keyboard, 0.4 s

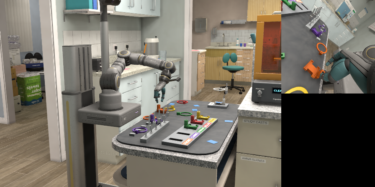R 108 401 1805, 1 100 -1, -73 0 -69, 15, tips 12 20 104, 13 59 105, 5 36 62. Base. Camera 481, 0 19 98, 100 1 0

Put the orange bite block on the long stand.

> a2 f1 w2
